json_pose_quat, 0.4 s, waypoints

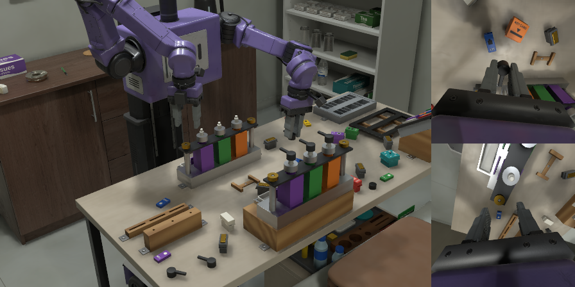R 388 -202 219, 0 0 -100, 86 52 0, 50. L 557 82 138, -1 -16 -99, -14 -98 16, 23. Base. Camera 1576 -1066 926, -68 56 -47, 65 76 -5
{"right": {"position": [0.388, -0.202, 0.219], "rotation": [0.002, -0.491, -0.871, -0.001], "gripper": 0.050}, "left": {"position": [0.557, 0.082, 0.138], "rotation": [0.078, 0.994, -0.070, 0.000], "gripper": 0.023}, "base": [0.000, 0.000, 0.000]}

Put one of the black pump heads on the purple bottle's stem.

{"right": {"position": [0.395, -0.317, 0.224], "rotation": [0.000, -0.253, -0.968, 0.001]}, "left": {"position": [0.486, -0.012, 0.195], "rotation": [0.088, 0.992, -0.085, -0.008], "gripper": 0.000}, "base": [0.000, 0.000, 0.001]}
